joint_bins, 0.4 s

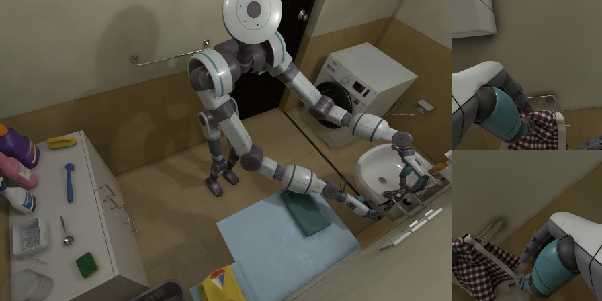R joints 55 -5 -35 52 -29 -10 126, 954 208 935, 48 85 -23, 88 -47 7, 22, tips 21 37 153, 30 79 155, 6 79 154. L joints 64 24 -11 58 61 -50 -8, 993 318 1052, 32 -51 -80, -93 -1 -37, 2, tips 21 -46 153, 29 -67 153, 6 -70 153. Torso joints 534. Base. Camera 754 -751 2055, -40 41 -82, 64 76 6

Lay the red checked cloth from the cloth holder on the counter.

128 127 129 126 125 129 129 47 128 128 128 128 128 128 128 128 128 128 128 128 128 128 128 128 0 128 128 128 128 128 128 128 128 128 128 128 128 128
